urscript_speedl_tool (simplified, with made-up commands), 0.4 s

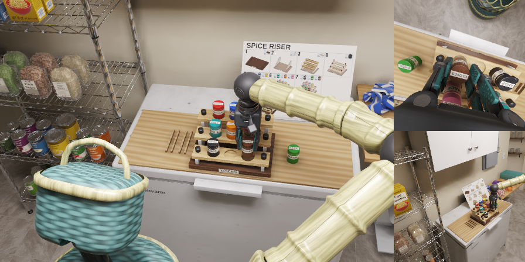R 93 939 933, 0 100 1, -98 0 22, 39. Camera 1077, -6 68 73, 100 8 0

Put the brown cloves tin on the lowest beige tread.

speedl(in_tool([0.002, -0.001, 0.008, 0.00, 0.00, 0.00]), a=5)
rq_move(174)
